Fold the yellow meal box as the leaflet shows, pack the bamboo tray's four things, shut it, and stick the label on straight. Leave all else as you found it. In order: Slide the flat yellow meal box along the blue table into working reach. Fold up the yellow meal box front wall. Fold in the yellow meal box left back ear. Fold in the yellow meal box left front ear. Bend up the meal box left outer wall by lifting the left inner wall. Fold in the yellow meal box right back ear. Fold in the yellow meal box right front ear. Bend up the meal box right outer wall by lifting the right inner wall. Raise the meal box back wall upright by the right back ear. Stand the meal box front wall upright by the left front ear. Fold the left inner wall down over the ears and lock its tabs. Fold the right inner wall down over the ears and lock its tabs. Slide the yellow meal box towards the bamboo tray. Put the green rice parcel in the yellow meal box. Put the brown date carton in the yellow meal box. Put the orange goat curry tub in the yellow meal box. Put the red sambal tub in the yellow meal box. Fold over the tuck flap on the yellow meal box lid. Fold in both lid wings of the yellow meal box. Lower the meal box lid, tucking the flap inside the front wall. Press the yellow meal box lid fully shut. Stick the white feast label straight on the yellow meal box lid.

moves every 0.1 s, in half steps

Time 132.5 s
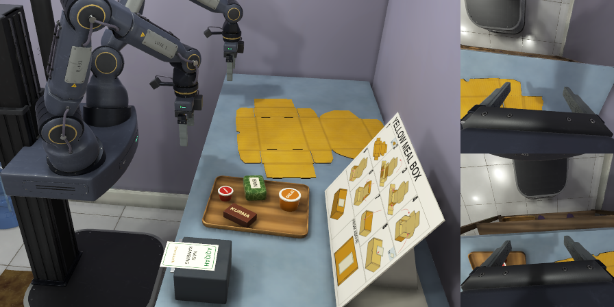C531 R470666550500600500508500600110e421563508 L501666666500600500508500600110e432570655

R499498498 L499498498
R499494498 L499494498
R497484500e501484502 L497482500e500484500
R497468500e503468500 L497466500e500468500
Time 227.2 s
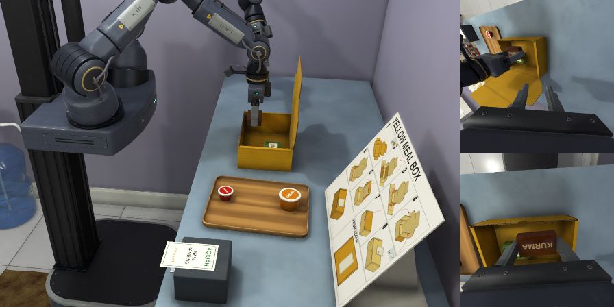C531 R520672586500600500508500600074e456567586 L530642630523577441527554580035e455548674

R500514510
hold
hold
hold
hold
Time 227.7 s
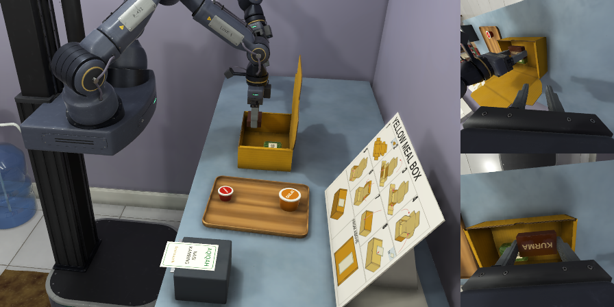C531 R521673586500600500509500600074e456569587 L530642630523577441527554580035e455548674

R499532498
R496566498
R496580498
R499570498
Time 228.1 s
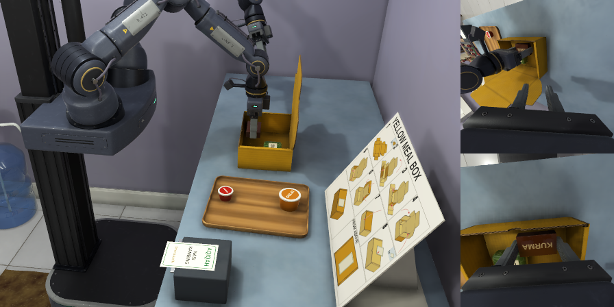C531 R520683586500600500509500600074e460575588 L530642630523577441527554580035e455548674

R496554498
R496530498500500500513
R497510500
R499502498
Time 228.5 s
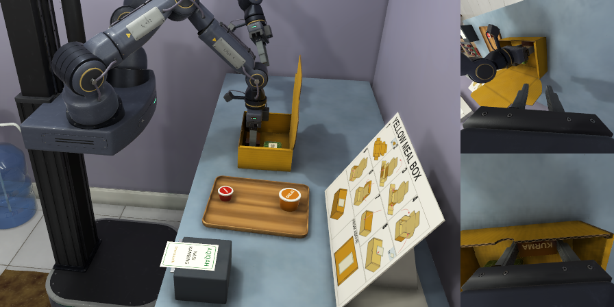C531 R520693586500600500509500600078e463580588 L530642630523577441527554580035e455548674

hold
R499492498
R499458498e485480503
R499422498
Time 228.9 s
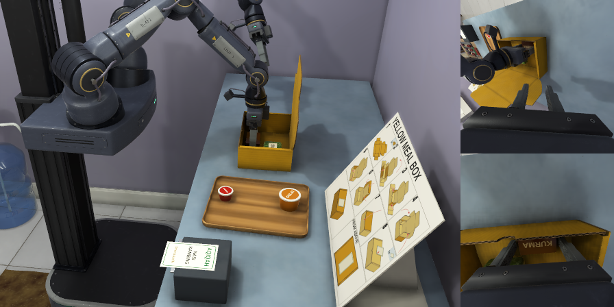C531 R521689586500600500509500600087e461578588 L530642630523577441527554580035e455548674

R497408500
R498408494500500500497
R506418464499502498500
R513432432499502496500
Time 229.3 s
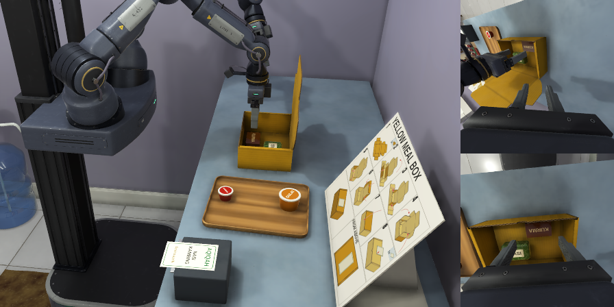C531 R521672585501600500509500600087e456566585 L530642630523577441527554580035e455548674

R517456410499502496500e507470461
R517472400499504496497e517480458
R519486398499504496500e524488454
R519494396499502496500e527494449
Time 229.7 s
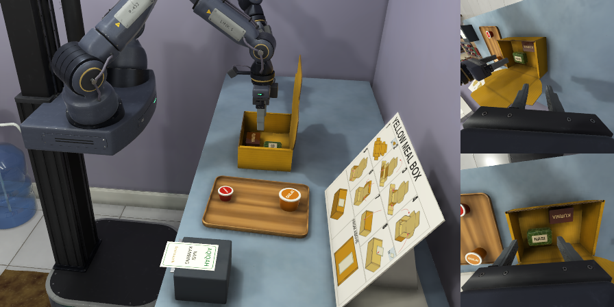C531 R525663562504600500512500599081e458561575 L530642630523577441527554580035e455548674

R520502393499502496500e529498445
R517504397498502494500e528500446
R516496395498502494500e524498444
R515486396499502496500e518498443
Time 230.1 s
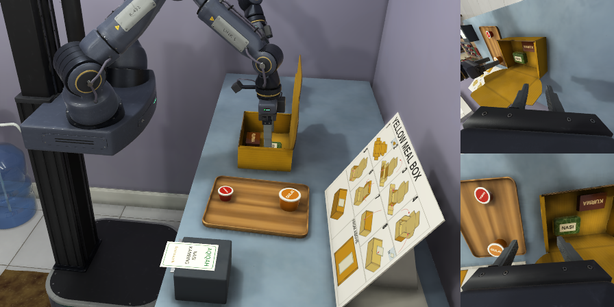C531 R529664542507600499513500599081e464560563 L530642630523577441527554580035e455548674

R517482397501504494500e520500442
R521488399500504493500
R525500397498502494500
R526518405499502496500
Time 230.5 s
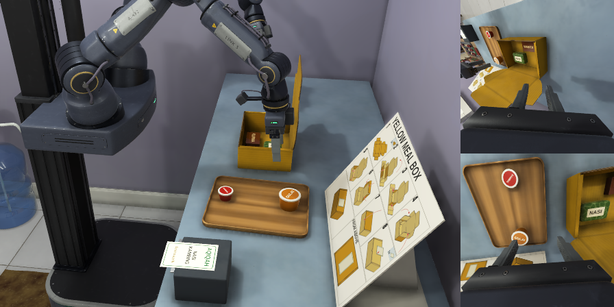C531 R534661517512599498516500599081e469561549 L530642630523577441527554580035e455548674

R526542415
R522560438
R513542466499500498500
R503512490
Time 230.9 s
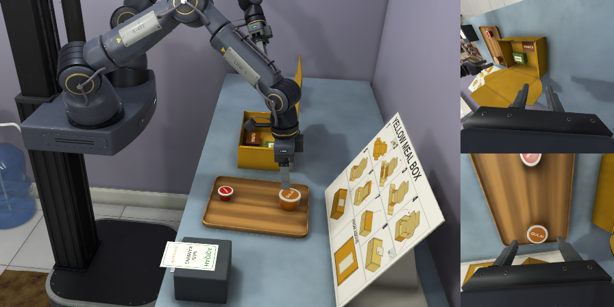C531 R539671503513599498516500599081e475570539 L530642629523577441527553580035e455548674

hold
hold
R504526499
R509556499e523546498
